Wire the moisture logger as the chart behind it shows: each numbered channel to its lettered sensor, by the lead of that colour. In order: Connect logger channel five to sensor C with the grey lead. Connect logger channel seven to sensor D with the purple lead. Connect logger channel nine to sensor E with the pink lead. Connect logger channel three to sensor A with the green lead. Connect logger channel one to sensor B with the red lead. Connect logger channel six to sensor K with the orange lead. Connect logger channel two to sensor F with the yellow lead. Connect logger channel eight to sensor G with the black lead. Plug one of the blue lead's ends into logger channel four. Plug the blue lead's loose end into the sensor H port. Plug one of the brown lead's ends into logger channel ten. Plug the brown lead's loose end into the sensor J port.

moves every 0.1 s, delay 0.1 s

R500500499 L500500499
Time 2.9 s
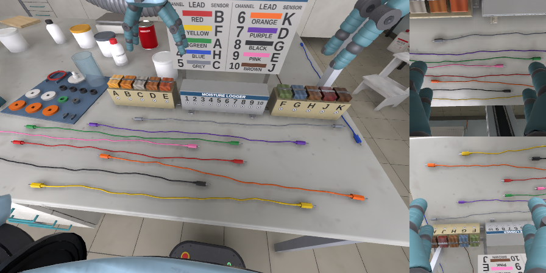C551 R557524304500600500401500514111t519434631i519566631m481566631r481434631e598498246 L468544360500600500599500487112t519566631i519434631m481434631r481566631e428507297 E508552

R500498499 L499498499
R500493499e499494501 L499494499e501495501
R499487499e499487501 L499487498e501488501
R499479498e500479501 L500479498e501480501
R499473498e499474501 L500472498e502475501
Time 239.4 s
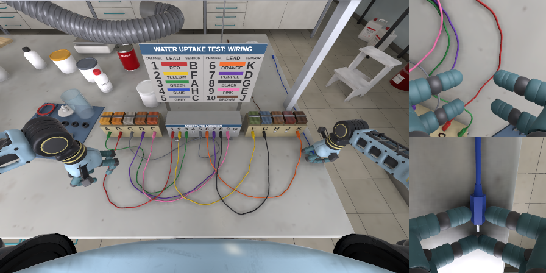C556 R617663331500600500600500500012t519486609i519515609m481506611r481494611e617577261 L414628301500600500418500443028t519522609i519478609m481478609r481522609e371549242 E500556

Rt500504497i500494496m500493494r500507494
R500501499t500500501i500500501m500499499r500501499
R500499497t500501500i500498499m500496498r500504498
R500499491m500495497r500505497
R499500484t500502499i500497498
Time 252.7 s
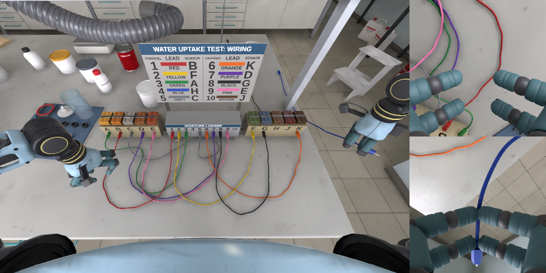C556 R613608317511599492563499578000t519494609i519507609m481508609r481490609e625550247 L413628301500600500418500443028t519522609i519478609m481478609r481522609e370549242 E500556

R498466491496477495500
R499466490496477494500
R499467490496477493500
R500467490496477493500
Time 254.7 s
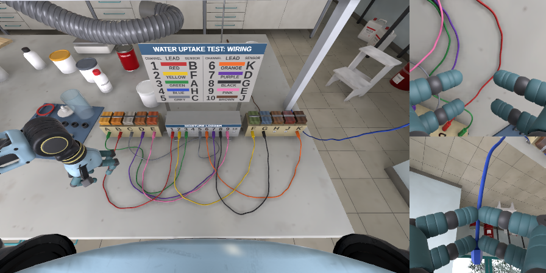C556 R615556309546584528447501585000t519494609i519507609m481508609r481490609e623533229 L413628301500600500418500443028t519522609i519478609m481478609r481522609e370549242 E500556

R502467496506477493500
R502467496506477493500
R502467495506477494500
R502467495506478494500
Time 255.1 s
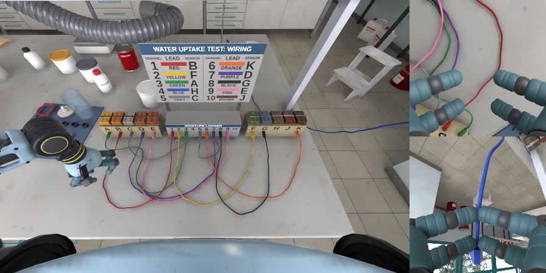C555 R615545308543578545427500569000t519494609i519507609m481508609r481490609e620531220 L413628301500600500418500443028t519522609i519478609m481478609r481522609e370549242 E500556

R502468495507478495500
R502468496507477496500
R502468496507477496500
R502467497507477497500
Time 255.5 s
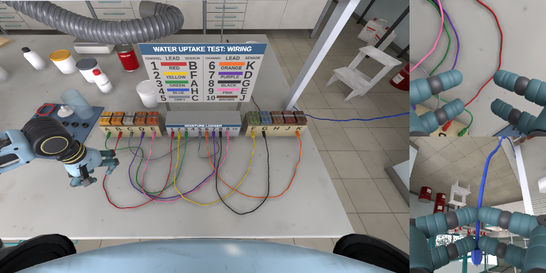C555 R616535308534572560412500548000t519494609i519507609m481508609r481490609e619534213 L413628301500600500418500443028t519522609i519478609m481478609r481522609e370549242 E500556

R502468497507477497500
R501468496507477497500
R501468496507477498500
R501467496508477498500
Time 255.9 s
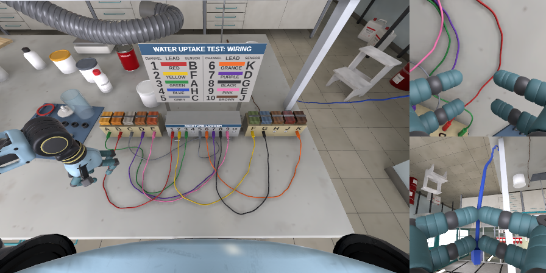C555 R616524307519567572403501524000t519494609i519507609m481508609r481490609e619538212 L413628301500600500418500443028t519522609i519478609m481478609r481522609e370549242 E500556

R501467495508477499500
R500466495508477500500
R500466494508478500500
R499465493509478500500
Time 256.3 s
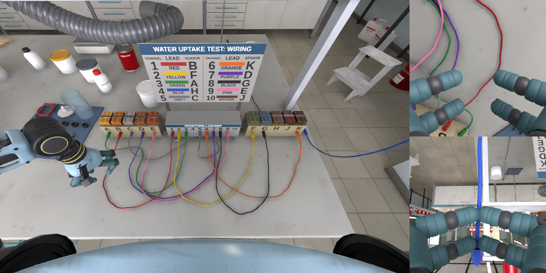C555 R616512306497559581400500496000t519494609i519507609m481508609r481490609e621541217 L413628301500600500418500443028t519522609i519478609m481478609r481522609e370549242 E500556

R498464492509478501500
R497463489510478502500
R496463487509479502500
R496464485509480503500e505496532
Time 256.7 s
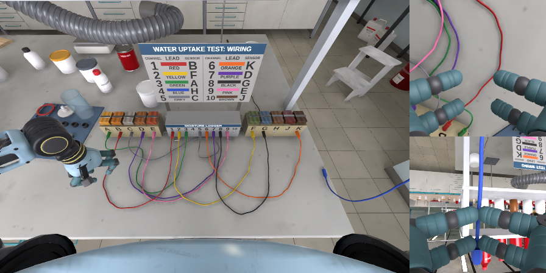C555 R615502304479552583403500475000t519494609i519507609m481508609r481490609e623542223 L413628301500600500418500443028t519522609i519478609m481478609r481522609e370549242 E500556

R495466484509480503500r500504498e502492523
R494469482508480504500e499487509
R493471480507481504500e497484499
R491473479506481504500e495482492
